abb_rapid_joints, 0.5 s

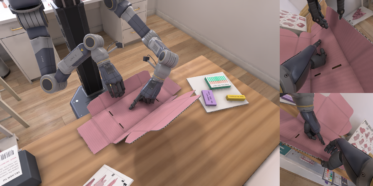R joints 10 43 -55 109 2 -101 47, 496 -27 57, 16 0 -99, 99 1 16, 36, tips 13 21 125, 21 72 125, 4 72 126, -12 72 122, -28 74 109. L joints 21 58 -48 62 70 -83 -53, 579 82 -12, 0 2 -100, -23 97 2, 0, tips 29 -85 84, 29 -148 90, 6 -40 64, -10 -38 58, -22 -38 55. Torso joints 459. Base. Camera 948 -235 639, -51 38 -77, 57 82 2
T_ROB_R: MoveAbsJ [9.8,42.7,-54.5,108.6,1.7,-100.6,47.5], vmax, fine, tool0;
T_ROB_R: g_MoveTo 35.9;
T_ROB_R: Set_thumb [13.4,21.0,124.6];
T_ROB_R: Set_index [20.7,71.9,125.5];
T_ROB_R: Set_middle [4.2,72.0,125.5];
T_ROB_R: Set_ring [-12.4,72.3,121.7];
T_ROB_R: Set_little [-27.8,74.4,109.5];
T_ROB_L: MoveAbsJ [21.0,57.8,-48.2,62.3,69.6,-82.6,-53.2], vmax, fine, tool0;
T_ROB_L: g_MoveTo 0.0;
T_ROB_L: Set_thumb [28.8,-84.6,83.7];
T_ROB_L: Set_index [29.4,-148.4,90.4];
T_ROB_L: Set_middle [6.2,-39.6,63.8];
T_ROB_L: Set_ring [-9.6,-37.6,58.3];
T_ROB_L: Set_little [-22.3,-37.8,54.6];
Set_torso [458.5];
Set_base [0.0,0.0,0.0];

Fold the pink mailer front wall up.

T_ROB_R: MoveAbsJ [6.4,49.7,-47.3,94.7,10.8,-98.2,43.7], vmax, fine, tool0;
T_ROB_R: g_MoveTo 28.6;
T_ROB_R: Set_thumb [16.9,28.4,123.7];
T_ROB_R: Set_index [20.5,72.3,125.6];
T_ROB_R: Set_middle [4.2,71.8,125.7];
T_ROB_R: Set_little [-27.7,74.0,109.4];
T_ROB_L: MoveAbsJ [21.1,57.5,-48.6,62.6,69.2,-82.7,-53.2], vmax, fine, tool0;
T_ROB_L: g_MoveTo 2.6;
T_ROB_L: Set_thumb [29.3,-78.7,85.4];
T_ROB_L: Set_index [26.9,-148.2,90.5];
T_ROB_L: Set_middle [5.2,-40.6,64.0];
T_ROB_L: Set_little [-21.6,-37.9,54.6];
Set_base [0.1,0.1,0.0];
